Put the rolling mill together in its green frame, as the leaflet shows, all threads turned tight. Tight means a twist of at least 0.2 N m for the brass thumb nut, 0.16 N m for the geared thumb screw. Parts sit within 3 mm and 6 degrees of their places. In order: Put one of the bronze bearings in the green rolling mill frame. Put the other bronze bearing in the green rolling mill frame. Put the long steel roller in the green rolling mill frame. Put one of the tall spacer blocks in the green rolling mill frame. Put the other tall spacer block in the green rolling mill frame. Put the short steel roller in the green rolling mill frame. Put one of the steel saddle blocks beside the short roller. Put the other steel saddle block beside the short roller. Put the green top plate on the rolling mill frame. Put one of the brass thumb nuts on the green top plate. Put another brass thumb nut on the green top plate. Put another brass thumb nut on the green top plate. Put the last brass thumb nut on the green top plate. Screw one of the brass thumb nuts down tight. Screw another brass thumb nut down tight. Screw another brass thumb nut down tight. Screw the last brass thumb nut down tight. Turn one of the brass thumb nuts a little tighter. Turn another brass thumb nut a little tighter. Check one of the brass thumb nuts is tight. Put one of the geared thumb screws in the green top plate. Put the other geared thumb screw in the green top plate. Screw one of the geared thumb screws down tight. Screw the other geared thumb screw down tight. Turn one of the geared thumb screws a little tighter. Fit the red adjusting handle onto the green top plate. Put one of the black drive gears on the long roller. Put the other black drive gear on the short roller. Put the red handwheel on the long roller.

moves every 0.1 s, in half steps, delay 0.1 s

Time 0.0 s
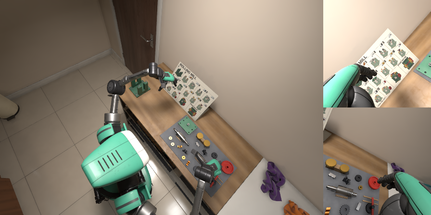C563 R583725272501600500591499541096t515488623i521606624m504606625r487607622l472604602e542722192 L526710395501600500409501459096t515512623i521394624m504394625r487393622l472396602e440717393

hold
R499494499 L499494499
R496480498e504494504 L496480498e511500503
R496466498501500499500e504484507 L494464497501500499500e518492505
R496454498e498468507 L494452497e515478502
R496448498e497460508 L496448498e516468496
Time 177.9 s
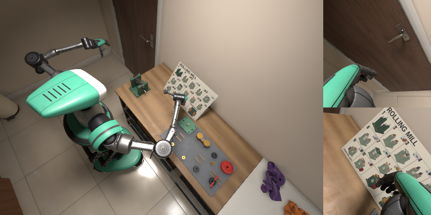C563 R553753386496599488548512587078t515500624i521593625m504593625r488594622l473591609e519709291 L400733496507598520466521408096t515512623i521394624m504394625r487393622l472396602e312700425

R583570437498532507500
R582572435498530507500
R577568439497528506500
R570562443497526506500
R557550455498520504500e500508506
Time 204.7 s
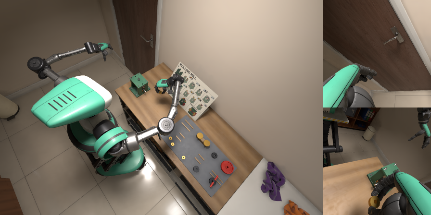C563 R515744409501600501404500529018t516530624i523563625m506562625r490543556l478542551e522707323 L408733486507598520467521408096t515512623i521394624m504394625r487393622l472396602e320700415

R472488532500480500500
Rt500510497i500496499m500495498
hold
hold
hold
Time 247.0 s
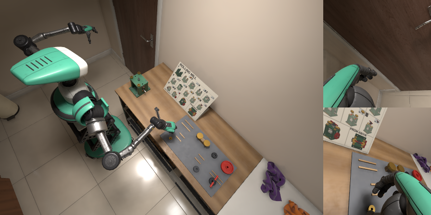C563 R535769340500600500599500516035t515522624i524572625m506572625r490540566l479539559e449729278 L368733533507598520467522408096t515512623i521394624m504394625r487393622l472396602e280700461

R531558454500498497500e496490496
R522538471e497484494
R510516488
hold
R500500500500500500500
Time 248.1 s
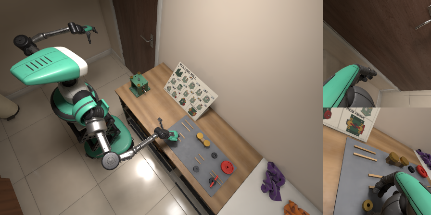C563 R541785331501600500598499518035t515522624i524572625m506572625r490540566l479539559e448726277 L368733533507598520467521408096t515512623i521394624m504394625r487393622l472396602e280700461

R500534500e510484502
R500524500e507490502
R500512500e503492500
hold
hold
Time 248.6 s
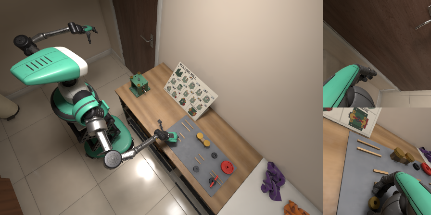C563 R541792331500600500598500518036t515522624i524572625m506572625r490540566l479539559e450722278 L368733533507598520467521408096t515512623i521394624m504394625r487393622l472396602e280700461

hold
Rt500503500i500497500m500498500
Rt500505500i500495500m500495500
hold
Rt500506500i500495500m500495500
Rt500506500i500495500m500495500
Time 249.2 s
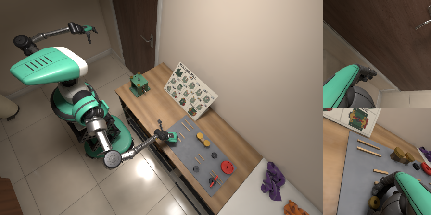C563 R541792331500600500598500518028t515525625i524568625m506568625r490540566l479539559e450722278 L368733533507598520467522408096t515512623i521394624m504394625r487393622l472396602e280699461

Rt500506500i500495500m500495500
Rt500507499i500495500m500495500
Rt500508499m500495500
Rt500504499i500498500m501500500
Rt500509498i499497499m500498499r500500499l500501500
Rt501514496i499494498m500496498r500500497l500501498
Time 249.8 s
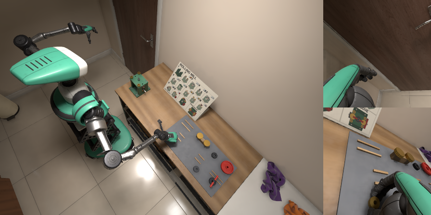C563 R541792331500600500598500518020t515527625i524562626m506562626r490540566l479539559e450722278 L368733533507598520467522408096t515512623i521394624m504394625r487393622l472396602e280699461

Rt501516495i499493497m499494497
Rr500500497l501500497
Ri499492498m500493498r500500497
Rm500494498r500500497l501500498
Rr500500497l500500498
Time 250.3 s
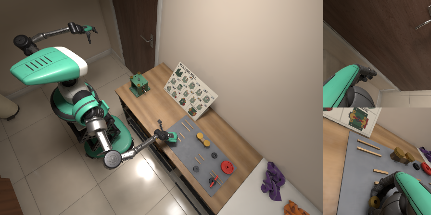C563 R541792331500600500598500518018t515529624i524562625m506562625r490540562l479539556e450722278 L368733533507598520467522408096t515512623i521394624m504394625r487393622l472396602e280699461

hold
R501498501t502515496r500501497l500500498
R498478504500498500500
R495458513500492500500
R482454539500472500500r499501498l500501499
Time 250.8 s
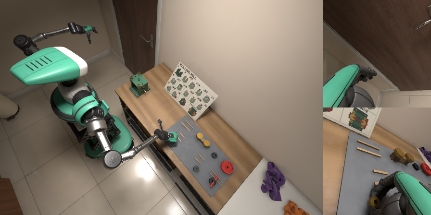C563 R541790331500600500598500519018t515529624i524562626m506562625r491541558l479539553e450722277 L368733533507598520467521408096t515512623i521394624m504394625r487393622l472396602e280699461

R466458570500450500500
R456462593500434500500e510496505
R452462604500426500500t503515496r500502499l500501499e521496511
R451462609500424500500
R449464607500424500500
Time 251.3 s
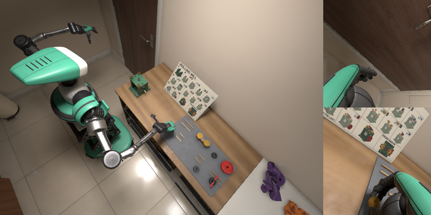C563 R533780347501600500584500554018t515529624i524562626m506562625r490542556l478541552e451721278 L368733533507598520467521408096t515512623i521394624m504394625r487393622l472396602e280700461

R448464606501424501500
R449462607501424501500
R449462607501424501500
R449464607501424501500
R449464607501424501500
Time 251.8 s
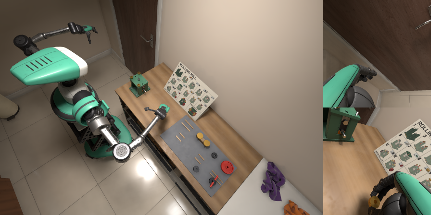C563 R519770378501600500523500597018t516529624i524562626m506562625r490543556l478541551e466713287 L368733533507598520467522408096t515512623i521394624m504394625r487393622l472396602e280700461

R449464607500424500500e569450592
R449464607500424500500e563450606
R449464607501424501500e556454620
R448466606500424500500
R449464607500426500500
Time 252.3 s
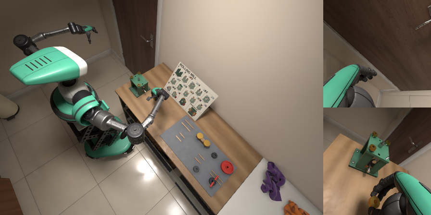C563 R505760406501600500454501589018t516529624i524562626m506562625r490543556l478541551e483701313 L368733533507598520467522408096t515512623i521394624m504394625r487393622l472396602e280699461

R448466606500426500500
R449466604501426501500e507484652
R451468600500430500500
R456476590500436500500t501514497i498491497m500493497
R468502563500454500500
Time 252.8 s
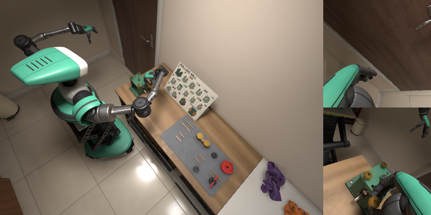C563 R492751434501600500408501540018t516529624i524562626m506562625r490543556l478541551e487696351 L368733533507598520467522408096t515512623i521394624m504394625r487393622l472396602e280700461

R480524535500474500500
R492522512501490499500
hold
hold
hold
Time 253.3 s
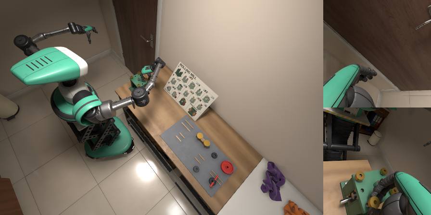C563 R487754444501600501401501517018t515529625i524561626m506561625r490543556l478541551e484699366 L368733533507598520467521408096t515512623i521394624m504394625r487393622l472396602e280700461

R501504501499500499500
R500508503494500497500
R499510501
R500508500
R501506499
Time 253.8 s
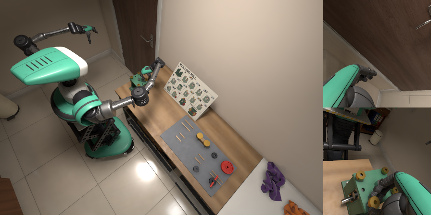C563 R487755444503600498402503517018t515529625i524561626m506561625r490543556l478541551e483700367 L368733533507598520467521408096t515512623i521394624m504394625r487393622l472396602e280700461

R500506500
R500506500
R500508500
R501508499e500498500
R501508499e499496499
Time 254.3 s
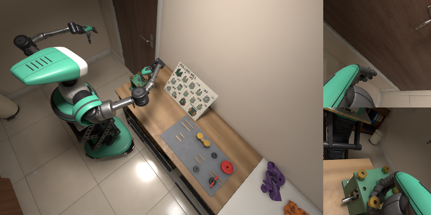C563 R487757444503600498402503517018t515529625i524562626m506561625r490543556l478541551e483701367 L368733533507598520467522408096t515512623i521394624m504394625r487393622l472396602e280700461

R500506500
R500506500
hold
hold
R501500499499544499500
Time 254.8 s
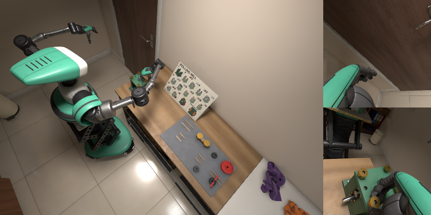C563 R487758444503600498402503517018t515529625i524562626m506561625r490543556l478541551e483701368 L368733533507598520467522408096t515512623i521394624m504394625r487393622l472396602e280699461

R503500500497586497500e521476420
R504500499499604499500
R503500497500606500500e509462415
R503500497500606500500
R503500497500606500500e488438443
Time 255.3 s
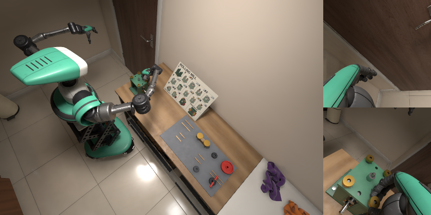C563 R487759444502600495428505569017t515529625i524562626m506561625r490543556l478541551e486695351 L368733533507598520467521408096t515512623i521394624m504394625r487393622l472396602e280700461

R501500499503598500500
R500500497503590500500e459402500
R500500497500578500500t503515496m500494498
R500500497499568499500e446414536
R500500497499560499500e465450527
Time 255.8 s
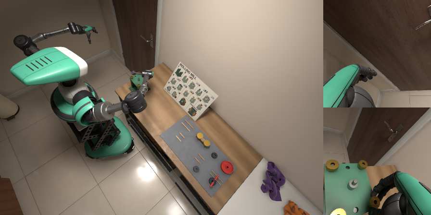C563 R487758444497600497514503599017t514529625i524562626m506561625r490543556l478541551e479673346 L368733533507598520467521408096t515512623i521394624m504394625r487393622l472396602e280700461

R500500497500558500500e477472522
R500500497500566500500e488488522
R500500497499576499500e503510521
R499500499499586499500e517530525
R499500499500596500500e526550536
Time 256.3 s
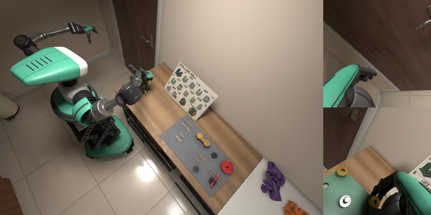C563 R487758444495600500568503574018t515529625i524562626m507562625r490543556l478541551e474667351 L368733533507598520467522408096t515512623i521394624m504394625r487393622l472396602e280700461

R499500499500604500500e524558552
R499500499499606501500
R497500500499606501500
R497500500497606500500
R497500500497590500500
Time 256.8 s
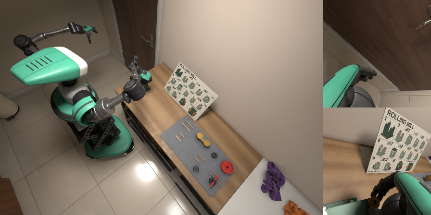C563 R487758443496600505599504490018t515529625i524561626m507561625r490543556l478541551e476677365 L368733533507598520467522408096t515512623i521394624m504394625r487393622l472396602e280699461

R497500500499550501500
hold
hold
hold
R499500501
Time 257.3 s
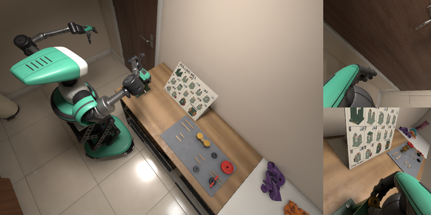C563 R487758443498600506587504450018t515529625i524562626m506561625r490543556l478541551e474680374 L368733533507598520467522408096t515512623i521394624m504394625r487393622l472396602e280699461

Rt503513497i498493498m500495498
Rt501505499i499497499m500498499
Rt500499500i500501500m500501500
Rt500499500
Rt500498500i500501500m500501500
Rt500498500i500502500m500502500
Rt500496500i500504500m500504500
Rt500493499i500510499m500510499r500499502l501498503
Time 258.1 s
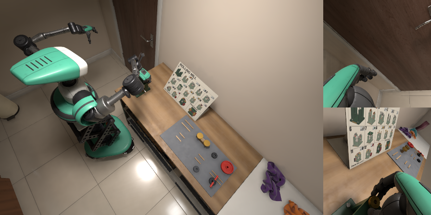C563 R487758444498600506587504451024t515526625i524565626m506564625r490543556l478541551e474680374 L368733533507598520467521408096t515512623i521394624m504394625r487393622l472396602e280699461

Rt500495499i500507499m500509500r500498506l501498505
Rm500505500r500498504
Rm500500501r500498506
R501488499t500501500m500499500r500499505l500500502
R501476499
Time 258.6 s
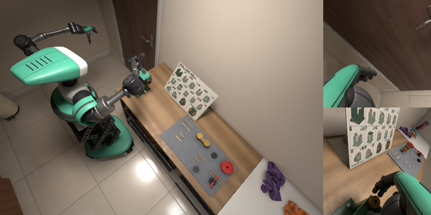C563 R487758444498600506587504451037t515521624i524573625m507573625r490540563l479539556e474680374 L368733533507598520467521408096t515512623i521394624m504394625r487393622l472396602e280699461

R500466500l500500502e493482496
R500464500r500500501l500500502e492480494
R500474500
hold
R500498500
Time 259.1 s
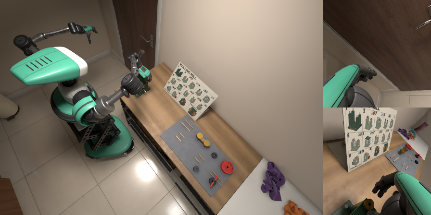C563 R487751444498600506587504451036t515522624i524573625m506572625r490540566l478539559e473677373 L368733533507598520467521408096t515512623i521394624m504394625r487393622l472396602e280700461

hold
hold
Rt509505501i500508501m500503501r500500501
Rt536522495i501529498m500520504r500498510l500500502
Rt551542480i502554486m499544501r497519544l499503523
Rt541557463i502557474m498568482r493568551l489533544
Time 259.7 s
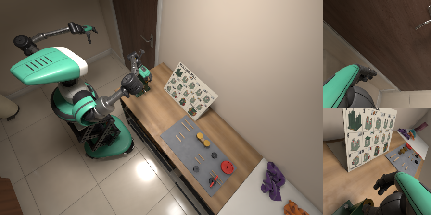C563 R487751444498600506587504451040t540534624i525592625m507585629r490538573l478539561e473677373 L368733533507598520467522408096t515512623i521394624m504394625r487393622l472396602e280700461

Rt506561455i501535479m498554477r493600520l484571532
Rt489543467i500514488m499528482r495583487l482578500
Rt491519485i500507493m499510491r500531486l490543488
Rt495504498i498498503m499501499r500506495l498512492
Rt498489509i492471521m499472516r501484510l500498501
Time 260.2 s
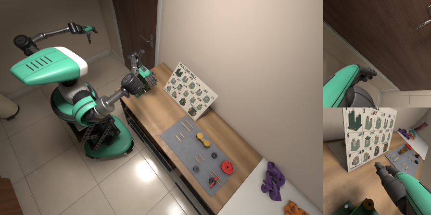C563 R487751444498600506587504451029t560601575i527641599m504649606r483637605l461616592e473677373 L368733533507598520467521408096t515512623i521394624m504394625r487393622l472396602e280700461

Rt490474513i490436529m500419511r503441514l504469512
Rt479461509i494419518m502403473r506410485l513433498
Rt468455496i499437503m502432451r506425453l516430471
Rt476469493i501467496l508459459
Rt485482494m501496485l506489470
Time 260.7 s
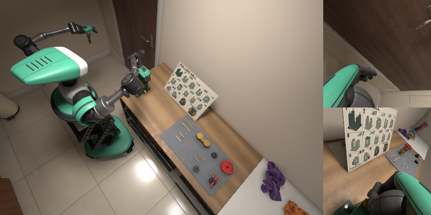C563 R487751444498600506587504451000t532556585i517554626m506545583r490541582l473541580e473677373 L368733533507598520467521408096t515512623i521394624m504394625r487393622l472396602e280700461

Rt494494498m501499496r500499493l503499492
Rt498498499i500497499r500500495l501500496
R501500499499486499500t498498499m500500499
R504498499499468499500r500501498
R508498500499452496500
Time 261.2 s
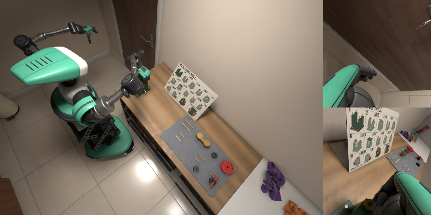C563 R487751444498600505590504457000t522544581i517548625m506543575r490540566l478539560e473677372 L368733533507598520467521408096t515512623i521394624m504394625r487393622l472396602e280700461

R510498499499440496500t499500500
R510498499499432496500e516490447
R511498500499428496500e516492441
R510498502500428494500e516498441
R508500500502428496500e519508436
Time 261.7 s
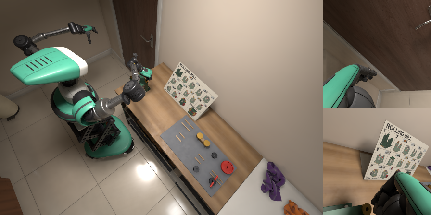C563 R490751444500600502599499514000t521544581i517548625m506543575r490540566l478539560e477675360 L368733533507598520467521408096t515512623i521394624m504394625r487393622l472396602e280700461

R508498500502428496500
R511500500502428496500
R511502500503428497500e525540433
R511504500503430497500e524546437
R511508500504434496500e516540452
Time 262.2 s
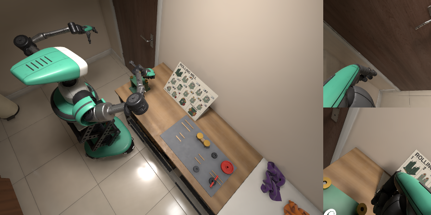C563 R492751444503600504569496573000t521544581i517548625m506543575r490540566l478539560e482680344 L368733533507598520467522408096t515512623i521394624m504394625r487393622l472396602e280700461

R511514500504440496500e510530464
R506524500504456499500
R503536500503474500500
R500530500
R500514500
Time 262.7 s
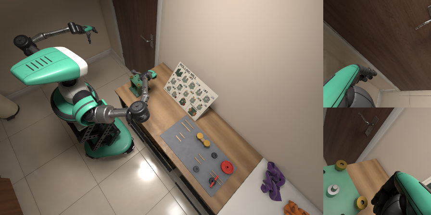C563 R494756444503600507535492593000t521544581i517548625m506543575r490540566l478539560e485688336 L368733533507598520467522408096t515512623i521394624m504394625r487393622l472396602e280700461

R500502500500500500500
hold
hold
R485500481
R470502465
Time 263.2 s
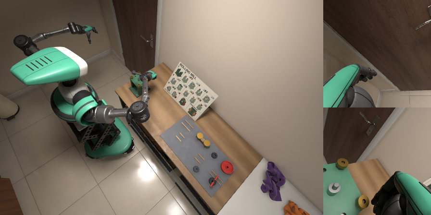C563 R494758444503600507534492594000t521544581i517548625m506543575r490540566l478539560e486689336 L368733533507598520467521408096t515512623i521394624m504394625r487393622l472396602e280700461

R463502472e501516469
R461502490e503516489
R459502511500498503500e502502511
R461500528i500501500
R481498542i500503501
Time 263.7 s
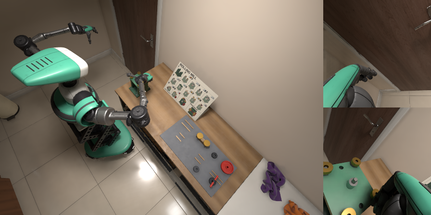C563 R486759439503600508534492594000t521544581i518544623m506543575r490540566l478539560e486691331 L368732533507598521467522408096t515512623i521394624m504394625r487393622l472396602e281700461

R505500544i499503501
R527500526i499504502
R537502504
R542500486
R536502474i500502500
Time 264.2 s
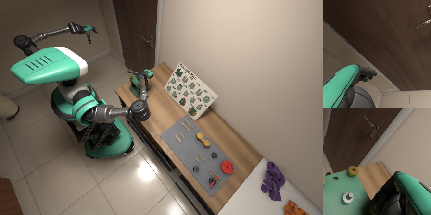C563 R488758447503600507533492594000t521544581i517550625m506543575r490540566l478539560e486691339 L367733534507598520467521408096t515512623i521394624m504394625r487393622l472396602e280700461

R514502465i500499500
R493500460
R474498472
R462500489i500497499e497494494
R457500510i501494498e499490517
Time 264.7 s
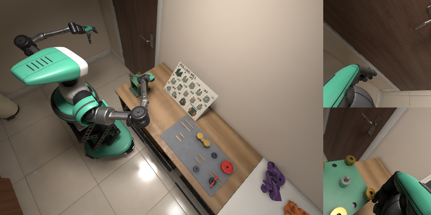C563 R490759439503600507534492594000t521544581i516552626m506543575r490540566l478539560e486693330 L368733533507598520467521408096t515512623i521394624m504394625r487393622l472396602e281700461

R454500529i500498499e502490531
R476498544i500499500e503494544
R503500544i500502501e501494543
R526500528i499503501
R539502504i499504501
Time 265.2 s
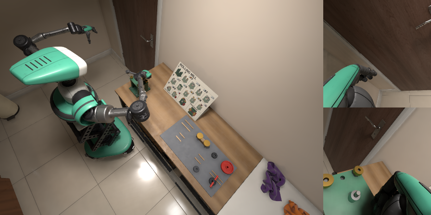C563 R484759447503600507533493594000t521544580i518544623m506543575r490540566l478539560e486691338 L367733534507598520467521408096t515512623i521394624m504394625r487393622l472396602e280700461

R542500486i499506502
R538502473i500502501
R514502462i500501500
R493500460i500499500
R473498474
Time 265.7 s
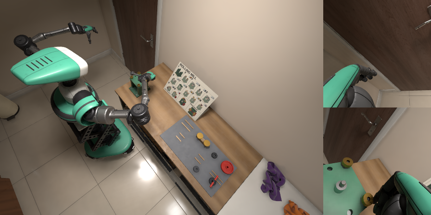C563 R492759442503600507534492594000t521544581i517551625m506543575r490540566l478539560e486692334 L368733533507598520467521408096t515512623i521394624m504394625r487393622l472396602e280700461

R461500490i500498499
R457500510
R458500528i500498499e500486533
R481500542i500501501
R505500544
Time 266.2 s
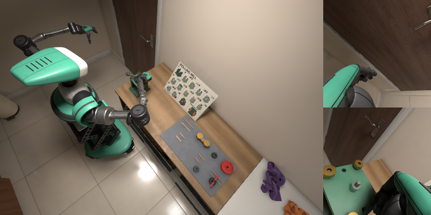C563 R484759442503600507533492594000t521544581i518543622m506543575r490540566l478539560e486691333 L368733533507598520467522408096t515512623i521394624m504394625r487393622l472396602e280700461

R526500528i499504502
R538500506i499506502
R540500487i499506502
R539502475i499503501
R515502464i499502500
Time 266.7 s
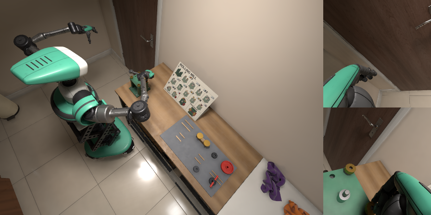C563 R490759446503600507533492594000t521544581i517551625m506543575r490540566l478539560e486691338 L367733534507598520467521408096t515512623i521394624m504394625r487393622l472396602e280700461

R494500459i500499500
R474498472i500498499
R462500492
R459500511e499490517
R461500528i500499500e500486533
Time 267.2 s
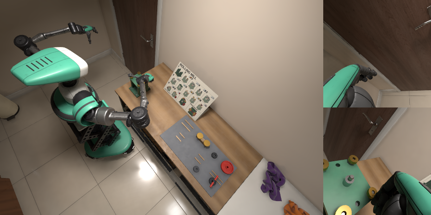C563 R487759439503600507534492594000t521544581i518545623m506543575r490540566l478539560e486693330 L368732533507598520467522408096t515512623i521394624m504394625r487393622l472396602e281700461

R483500540
R507502543
R527500526i499505502
R538500506i499506502
R541500489i499507502
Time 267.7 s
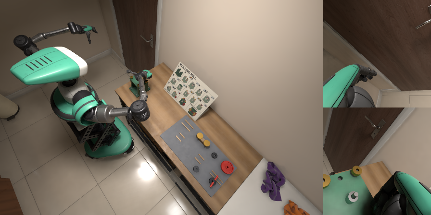C563 R486759447502600507533493594000t521544581i517546624m506543575r490540566l478539560e486691338 L367733534507598520467521408096t515512623i521394624m504394625r487393622l472396602e280700461

R540502479
R523502481i499502500
hold
Ri500502501
Ri500501500
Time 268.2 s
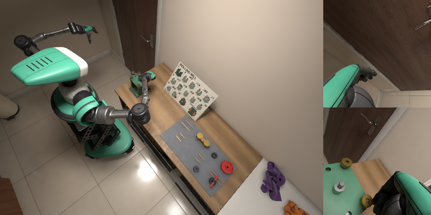C563 R492759444502600507534492594000t521544581i517548625m506543575r490540566l478539560e486692335 L368733533507598520467522408096t515512623i521394624m504394625r487393622l472396602e281700461

Ri500499500
hold
R498500489
R491500473i500498499
R480500470i500498499
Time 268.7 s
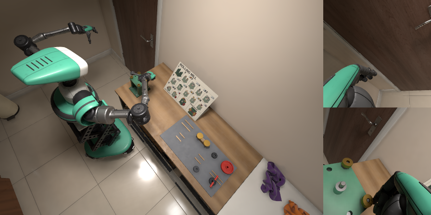C563 R492759443503600507534492594000t521544581i517549625m506543575r490540566l478539560e486692335 L368733533507598520467521408096t515512623i521394624m504394625r487393622l472396602e280700461

R465500480i500498499e496492484
R460500499i500497499
R453500519i501496499
R466500537i500502501
R493500545i499504502
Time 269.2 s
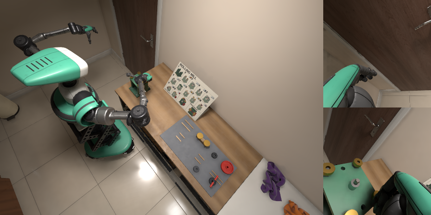C563 R484759441502600508534492594000t521544581i518544623m506543575r490540566l478539560e486691332 L368732533507598521467522408096t515512623i521394624m504394625r487393622l472396602e281700461

R517500536
R535500514i499503501
R538500494
R539500480
R530500480
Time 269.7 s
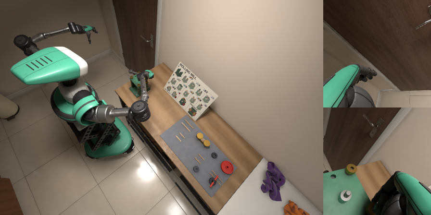C563 R490759447503600507533492594000t521544581i517550625m506543575r490540566l478539560e486692338 L368733534507598520467521408096t515512623i521394624m504394625r487393622l472396602e280700461

R522498488
R514494498i500499500
hold
hold
hold
